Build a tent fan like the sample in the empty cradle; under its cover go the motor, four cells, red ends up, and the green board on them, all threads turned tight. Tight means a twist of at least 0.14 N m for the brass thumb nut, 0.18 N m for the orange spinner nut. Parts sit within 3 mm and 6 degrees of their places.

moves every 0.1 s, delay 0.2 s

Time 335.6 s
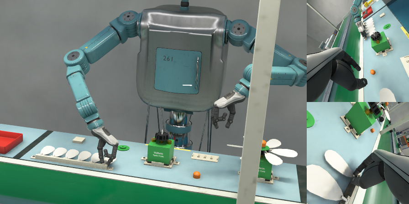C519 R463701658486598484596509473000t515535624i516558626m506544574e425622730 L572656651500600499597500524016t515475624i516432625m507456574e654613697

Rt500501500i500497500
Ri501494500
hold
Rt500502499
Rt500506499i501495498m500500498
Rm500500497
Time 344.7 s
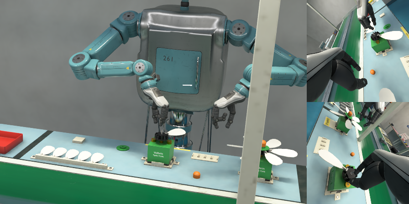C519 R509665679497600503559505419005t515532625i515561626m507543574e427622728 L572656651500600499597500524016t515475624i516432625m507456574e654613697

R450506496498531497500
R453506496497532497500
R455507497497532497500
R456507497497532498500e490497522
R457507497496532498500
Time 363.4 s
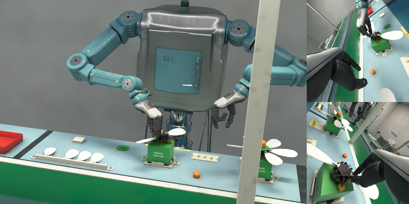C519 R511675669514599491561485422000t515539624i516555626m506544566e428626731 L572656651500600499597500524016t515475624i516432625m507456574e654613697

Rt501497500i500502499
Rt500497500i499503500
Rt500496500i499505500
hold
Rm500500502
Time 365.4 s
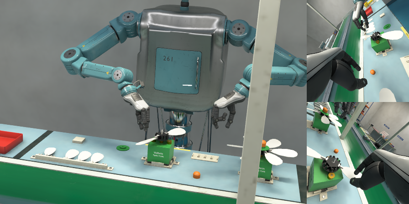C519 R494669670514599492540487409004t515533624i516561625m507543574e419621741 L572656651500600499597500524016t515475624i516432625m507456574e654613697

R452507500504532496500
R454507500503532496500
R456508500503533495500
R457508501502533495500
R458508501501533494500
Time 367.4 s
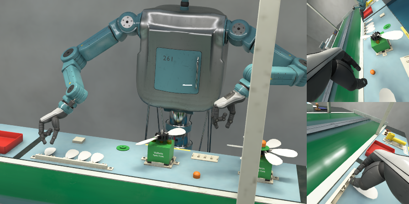C519 R404691674502591458401506508004t515533624i516561625m507543574e418626761 L572656651500600499597500524016t515475624i516432625m507456574e654613697

hold
R500500500
hold
R500502500
R499510501501500501500t500504499i500497499m500500499
R499518501501501501500t500501500i500499500m499500500
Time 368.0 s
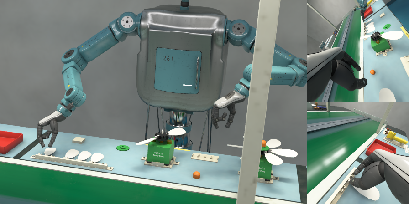C519 R403692674502591458401506508004t515533624i516561625m507543574e418627761 L572656651500600499597500524016t515475624i516432625m507456574e654613697

R500522500t500503499i500498499
R500520500t501505499i501496499m500500497
R500513500
Rt500503499m500500497
Rt499495501i499504501m500500502
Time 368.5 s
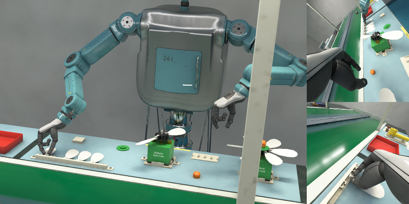C519 R403701674501591458401505509000t516538623i517556624m506543571e422631760 L572656651500600499597500524016t515475624i516432625m507456574e654613697

Rt499494502i499505502
Rt499494502
R500500500t500498501m500500502
Rt500501500m500500501
hold
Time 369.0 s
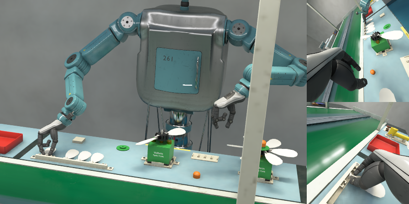C519 R403702674501591458401505509003t515533625i516559626m506543574e422631760 L572656651500600499597500524016t515475624i516432625m507456574e654613697

Ri499502500
R500500499
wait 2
Rt500504500i500497500
Rt500506500i500495500
Rt500506500
Rt500506500i501495500
Rt500503499i500497499
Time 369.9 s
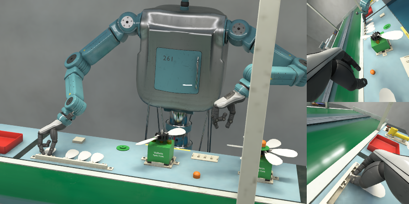C519 R403702674501591458401505509000t515537625i516557626m506543574e422631759 L572656651500600499597500524016t515475624i516432625m507456574e654613697

Rt501506498i501494498m500500498
Rt501504498i501497498m500500497
R500500500t501506498i501495499m500500497
R501499500m500500497
R500498500m500500497
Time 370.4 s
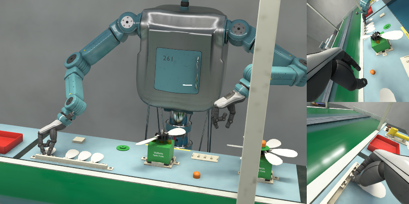C519 R403702674501591458401505509000t515539625i516555625m506544572e422631759 L572656651500600499597500524016t515475624i516432625m507456574e654613697

R500497500
R500494500
R500490500
R500485500
R501482500
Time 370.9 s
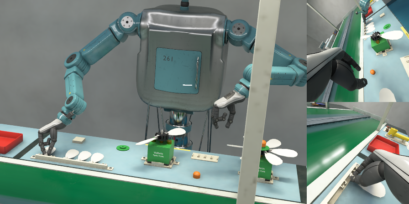C519 R403700674501591458401505509000t515540624i516555626m506544569e421630760 L572656651500600499597500524016t515475624i516432625m507456574e654613697

R507480500e493491501
R515481499501497500500
R526482499502488500500
R536484499503479500500
R540485500503473501500
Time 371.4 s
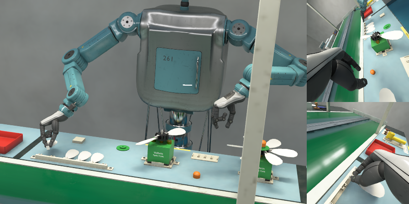C519 R407690673502591459400505506000t515540624i516555626m506544569e418626761 L572656651500600499597500524016t515475624i516432625m507456574e654613697

R540486499504469501500
R537487499504468501500
R535488498504468501500e491484500
R534489498503468502500i501494498m500500499e492486498
R533490498503468503500t501506498i501493497m500500498e494488496
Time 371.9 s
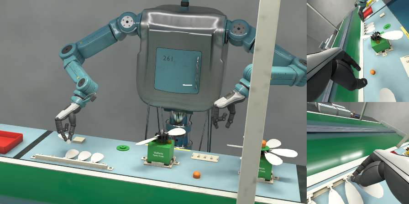C519 R428683672519594471410504456000t515540624i516555626m506544569e414619764 L572656651500600499597500524016t515475624i516432625m507456574e654613697

R532491498503468503500t501507498
R531491498502468503500m500501498
R531491498502468503500i501493498m500501498
R530491498502468503500
R530492498501468504500
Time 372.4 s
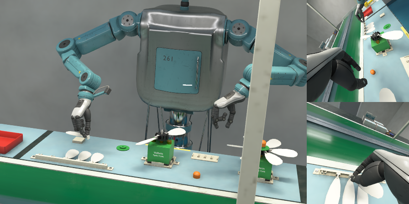C519 R446678671525596489449504414000t515540624i516555625m506544566e411615761 L572656651500600499597500524016t515475624i516432625m507456574e654613697

R530492499500468504500m500500499
R531492499500468504500
R530492499500468504500
R530493499499468504500
R531492499498468503500
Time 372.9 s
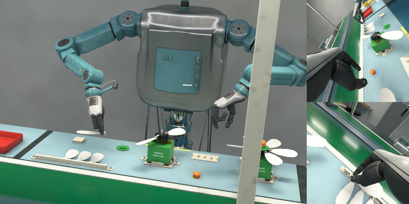C519 R461673670519598504504503400000t515540624i516555626m506545565e412613753 L572656651500600499597500524016t515475624i516432625m507456574e654613697

R531492499498468503500
R531493499498468504500
R532493500498468503500e511499472
R533493500497468503500
R533492500496468503500
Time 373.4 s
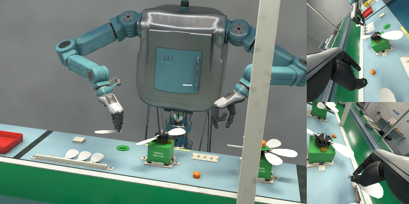C519 R477670669508599510558503419000t515540624i516555626m506545565e416614740 L572656651500600499597500524016t515475624i516432625m507456574e654613697

R535492500496468502500
R536492500496468501500
R538493500496468501500
R540493501496468501500
R542493500496469500500
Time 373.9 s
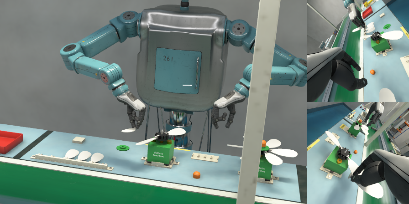C519 R495666669500600505593502464000t515540624i516555626m506545565e426615724 L572656651500600499597500524016t515475624i516432625m507456574e654613697

R543494500497473500500
R540496501497479500500
R531501500498488500500
R520507500
R509513500e507504498
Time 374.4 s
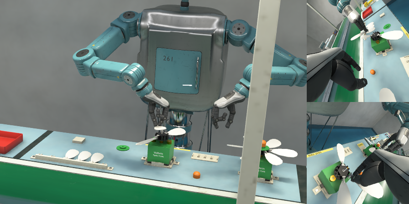C519 R516663668498600499599502511000t515540624i516555626m506545565e442616709 L572656651500600499597500524016t515475624i516432625m507456574e654613697

R502516500e502504501
R499511500
hold
hold
hold
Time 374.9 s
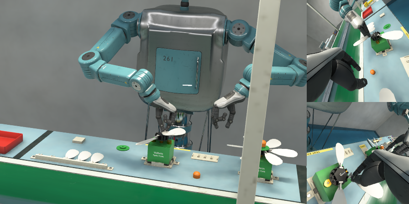C519 R520668667498600499599502512000t515540624i516555626m506545565e444617709 L572656651500600499597500524016t515475624i516432625m507456574e654613697

R501501501496500503500
R501502501493501506500
R501502501494501505500
R501503500
R500505500
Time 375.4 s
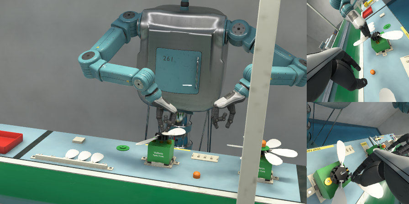C519 R520669667492599492599509510000t515540624i516555626m506545565e443617709 L572656651500600499597500524016t515475624i516432625m507456574e654613697

R500505501
R500503501
R500502501501500500500
R500501500503499499500
R500501499505499497500
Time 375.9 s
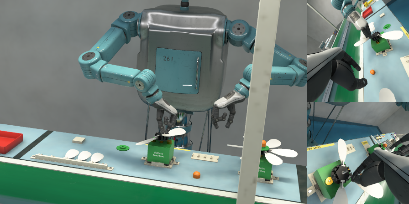C519 R520671668492599492599509510000t515540624i516555626m506545565e444617709 L572656651500600499597500524016t515475624i516432625m507456574e654613697

R499502498508498494500
R497504496511497491500
R497504496512497490500
R498505496512498492500
R498506496510499494500
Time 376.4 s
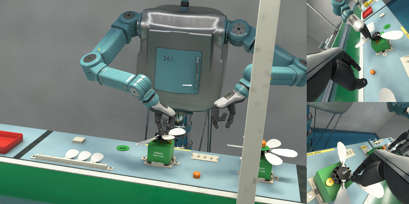C519 R520672667504600507599495515000t515540624i516555626m506545565e446620709 L572656651500600499597500524016t515475624i516432625m507456574e654613697

R498507497508499496500
R499506498506500498500
R500505499505500500500
hold
hold
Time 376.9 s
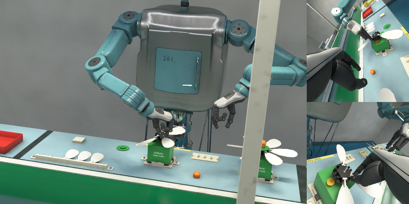C519 R519675666512597521598485514000t515540624i516555626m506545565e452622707 L572656651500600499597500524016t515475624i516432625m507456574e654613697

hold
Rt502506499
Rt502504499i501495498m500500501
R500501500t500502499i500497499
Rt500500499i499500500m500500499
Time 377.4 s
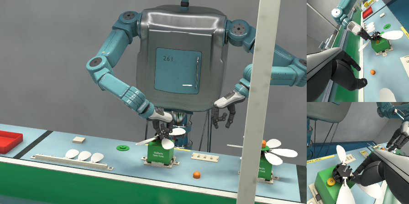C519 R519675666511597522598486514000t515540625i516555626m506545565e452622707 L572656651500600499597500524016t515475624i516432625m507456574e654613697

Rt500499500i500501500m500500499
Rt500499500i500501500
Rt500498500i500502500
Rt501497500i500503500
Rt500493500i499506500m500500502
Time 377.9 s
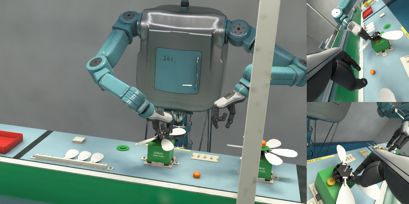C519 R519675666511597522598486514000t515538624i516557626m506545565e452622707 L572656651500600499597500524016t515475624i516432625m507456574e654613697

Rt500493500i499505500
Rt501494500i500502500m500498505
Rt501499500m500499504
hold
Rt500502500m500500502
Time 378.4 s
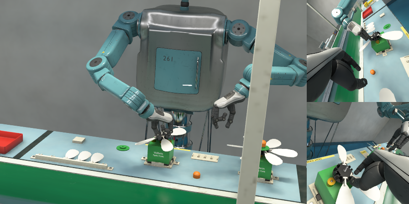C519 R519675666511597522598486514006t515531624i516561626m506543569e452622707 L572656651500600499597500524016t515475624i516432625m507456574e654613697

Rm500500502
Rm500500502
R500495500m500500502
R500487500m500500502
R498482500m500500502
R494483499
R485489498
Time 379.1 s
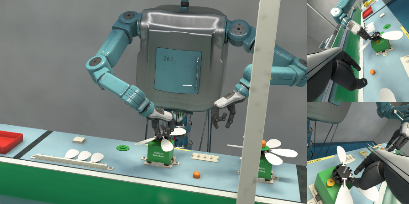C519 R519672666511597522598486514004t515533624i516561626m507543573e451621707 L572656651500600499597500524016t515475624i516432625m507456574e654613697

R475496497
R464502496e481494507
R455507495499502501500
R451510494495506502500
R450513496489511505500
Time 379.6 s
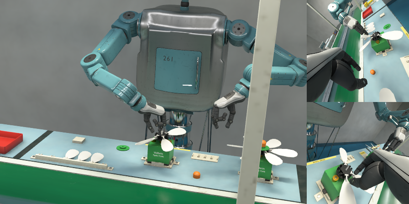C519 R507669665511597521598486514004t515533624i516561626m507543574e443618710 L572656651500600499597500524016t515475624i516432625m507456574e654613697

R450513497484516508500
R451515497482519510500
R452515497482519511500
R453516496484518511500e470492534
R453517496488513509500
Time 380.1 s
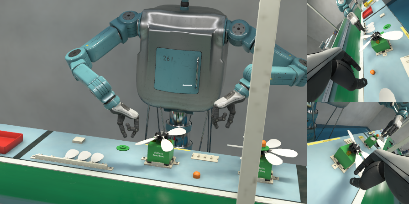C519 R480676663500600497600500490004t515533624i516561626m507543574e423617729 L572656651500600499597500524016t515475624i516432625m507456574e654613697

R453519495493507505500
R456519494
R463519495
R474519497
R487518499
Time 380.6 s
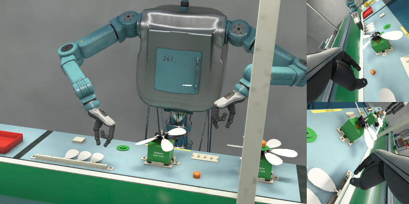C519 R456685661487598483596508474004t515533624i516561626m507543574e418617738 L572656651500600499597500524016t515475624i516432625m507456574e654613697

R495513500
R499506500
hold
hold
R501510499500501501500t500503500i500497500
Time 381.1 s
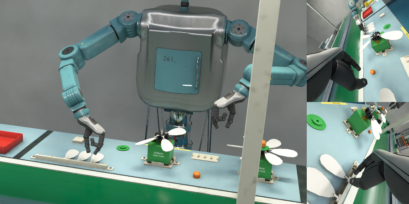C519 R450692661487598483596508474004t515533624i516561626m507543574e419619738 L572656651500600499597500524016t515475624i516432625m507456574e654613697

R501520499t500504499i500496499
R501523500t500502500i500498500
R500520500
R500513500501500500500
hold
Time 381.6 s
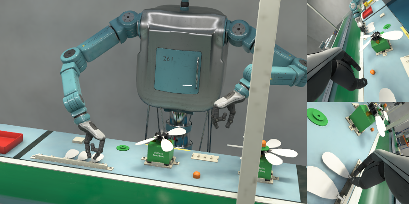C519 R450699661486598484596509473000t515536624i516558625m507543574e422623737 L572656651500600499597500524016t515475624i516432625m507456574e654613697

hold
hold
R499499500
R498499500
hold
hold
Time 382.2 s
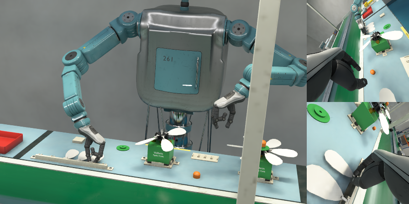C519 R450701661486598484596509473001t515535624i516558626m507543574e423623736 L572656651500600499597500524016t515475624i516432625m507456574e654613697

hold
Rt500505500i501494500
hold
Rt500505500i501493499
Rt500505500i500498499
Rt500504499i501494498
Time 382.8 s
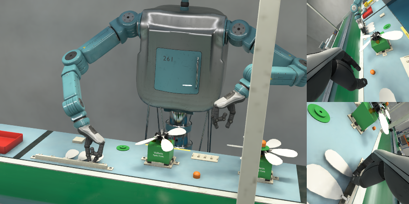C519 R450701661486598484596509473000t516538625i517555627m507543574e423623736 L572656651500600499597500524016t515475624i516432625m507456574e654613697

Rt500507497i501490497m500500497
R500500500
R500499500i502489497m500500497
Rt500507498i502490497m500500497
R499498500m500500497
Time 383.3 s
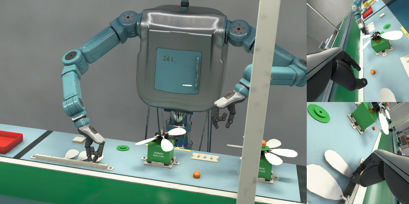C519 R450701661486598484596509473000t516539624i516554626m507543571e423623736 L572656651500600499597500524016t515475624i516432625m507456574e654613697

R499495500
R500492500m500500497
R500488500
R500483500
R503479502t500505499i500493498m500501499e491487503
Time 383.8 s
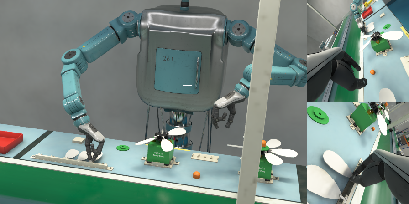C519 R450698661486598484596509473000t516539625i517554626m507544567e422622737 L572656651500600499597500524016t515475624i516432625m507456574e654613697

R509478504i500494498m500501500
R520476507m500500501
R532475511t501506498
R540474514502498498500i501496499
R544475515506494495500
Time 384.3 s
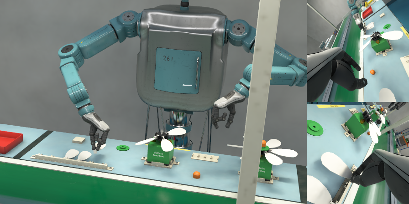C519 R458686663486598484596509473000t515537625i517551626m507544567e417616739 L572656651500600499597500524016t515475624i516432625m507456574e654613697

R546476515510488492500
R547476514515482489500
R547478514519480488500
R547478514520480489500
R548479514517482491500t501507498i500496499m500500501e530502466
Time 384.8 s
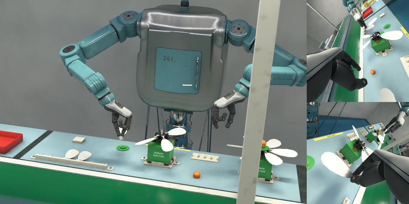C519 R483673671503600503600497497000t515538625i517552626m507544567e423617728 L572656651500600499597500524016t515475624i516432625m507456574e654613697

R549481515513487494500e527500473
R547484516508493497500
R544486516
R536493513
R526500509
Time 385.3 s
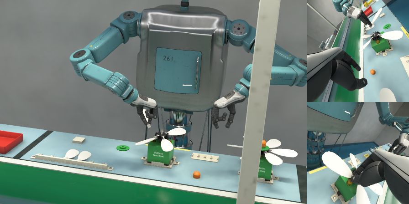C519 R508664679510597524598486515000t515538625i516553626m507544568e436618715 L572656651500600499597500524016t515475624i516432625m507456574e654613697

R515509505
R506515502
R501514501
R499508500
hold
